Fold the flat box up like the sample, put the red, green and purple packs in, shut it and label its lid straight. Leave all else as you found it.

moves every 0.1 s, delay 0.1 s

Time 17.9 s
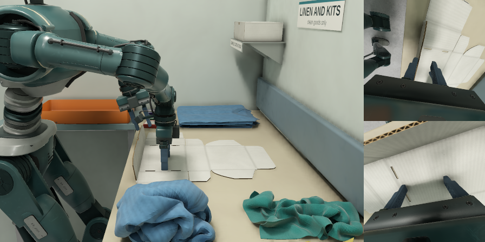C517 R486611511501600500502500600094e476524444 L465592548529596501595471507029e458533622

L484502514489470512500
L485502514488469512500
L485503514488468511500e473500526
L487504513489469511500e472499525
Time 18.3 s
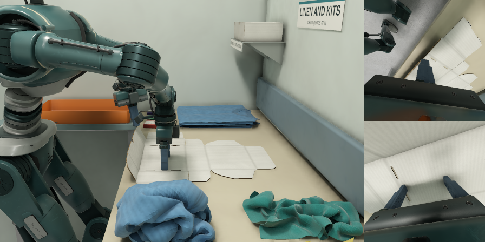C517 R486611511501600500502500600094e476524444 L458593554515599494585490551000e449536631

L489506513489469511500
L491509513488469511500
L493511512488469511500
L495513512488468511500
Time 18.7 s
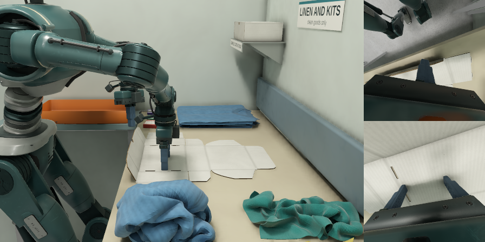C517 R486611511501600500502500600094e476524444 L453596560505598482553513584000e436536641

L497514512488469511500
L498514512489470511500
L499511510491476509500
L499508507494483506500
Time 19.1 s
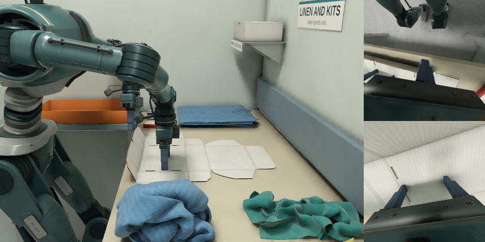C517 R486611511501600500502500600094e476524444 L452601565501594467509533594000e422534649

L500504503496491503500
L500502501498496501500
hold
hold
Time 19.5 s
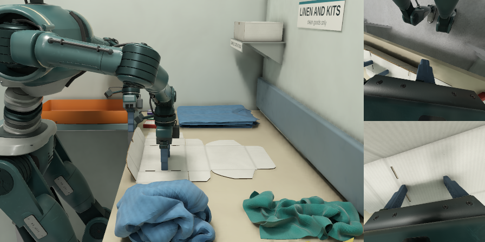C517 R486611511501600500502500600094e476524444 L451603566502593463496537593000e417532651

hold
L519503504
L538505506501501500500
L542499498e527505489
L536492486500501500500
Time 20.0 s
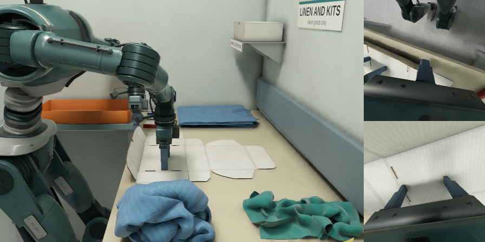C517 R486611511501600500502500600094e476524444 L459604568502593463496537593000e420533649

L529491473
L521495465
L514503463
L508511467
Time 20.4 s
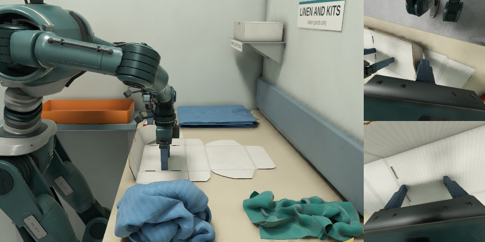C517 R486611511501600500502500600094e476524444 L471601558501593463497537593000e434537642

L498515474
L490516480
L487514487
L489510493
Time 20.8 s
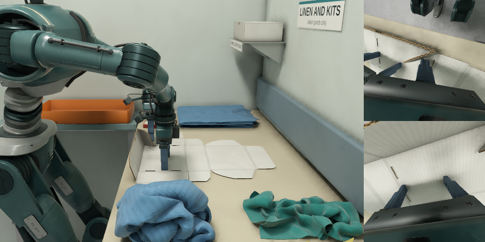C517 R486611511501600500502500600094e476524444 L471606546501593463497537593000e441544634

L494505497
hold
hold
hold
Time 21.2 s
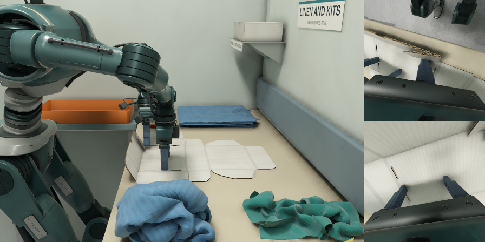C517 R486611511501600500502500600094e476524444 L468609544502593463497537593000e440546634

hold
L501500502
L510496512
L520492523
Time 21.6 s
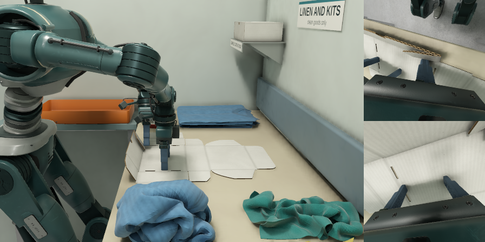C517 R486611511501600500502500600094e476524444 L468609545501593463497537593000e440546634

L526492533
L529495536501500500540
L540500531507500500540e510489498
L552504523514500500540e529493481
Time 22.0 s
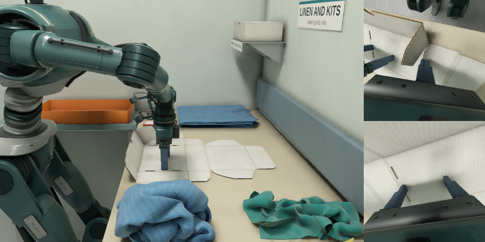C517 R486611511501600500502500600094e476524444 L478606557501593463497537593000e437540639

L561505515518500501540e542495467
L560505510519500501540
L546505506515500500533
L530503503510500499500
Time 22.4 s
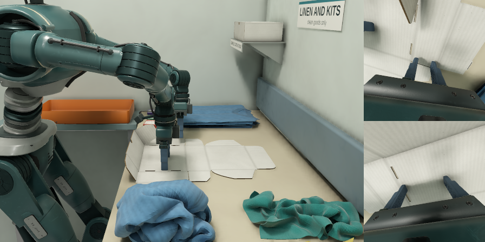C517 R486611511501600500502500600094e476524444 L501607565500599485497515599036e452538627

L514502502
L506501500502499500500
hold
hold
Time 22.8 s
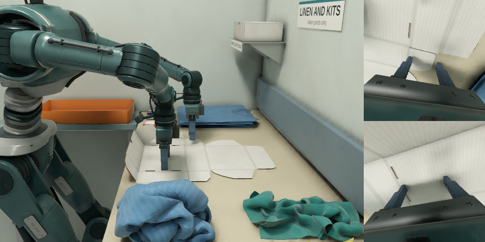C517 R486611511501600500502500600094e476524444 L509608566500600494497506600060e457538621

hold
L500508499
L500514497
L500512493
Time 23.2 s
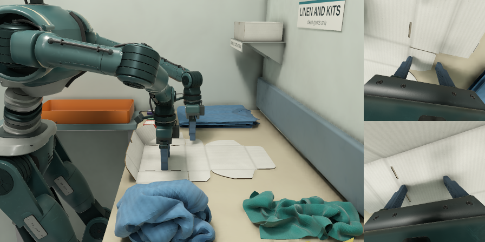C517 R486611511501600500502500600094e476524444 L509609565500600494496506600060e457538620

L501504491
L501502491
L501501494
L500497495
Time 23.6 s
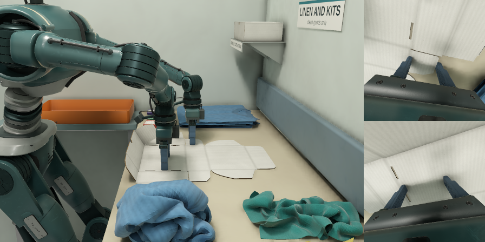C517 R486611511501600500502500600094e476524444 L509611564500600496496504600061e458540618

L500491494497501499500
L500485493496501499500
L501482491495500500500
L500485491495500500500
